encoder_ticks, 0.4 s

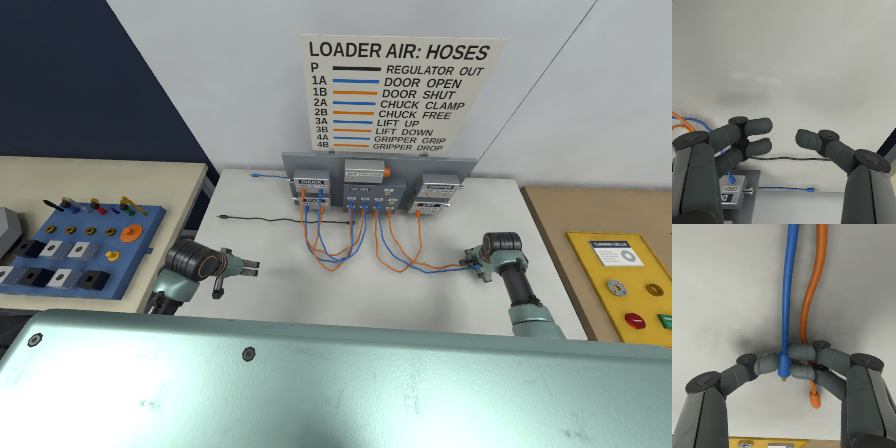R joints -1 28 80 15 -75 -17, 418 -486 3, 7 -23 -97, 97 26 1, 8, tips 0 -13 129, 12 12 129, -12 13 131. L joints -28 30 131 23 -84 -74, 330 301 127, 26 -2 -97, 5 100 -1, 22, tips 0 20 129, 12 -19 130, -12 -19 130. Torso joints 862. Base. Camera 118 4 787, 50 3 -86, 6 -100 0
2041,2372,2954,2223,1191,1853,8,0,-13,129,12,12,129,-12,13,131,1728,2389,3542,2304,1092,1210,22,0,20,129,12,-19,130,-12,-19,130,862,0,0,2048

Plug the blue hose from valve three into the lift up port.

2029,2385,3007,2236,1160,1818,0,0,5,116,12,-2,122,-12,-5,121,1727,2391,3542,2306,1093,1212,22,0,20,129,12,-19,130,-12,-20,130,862,0,0,2048
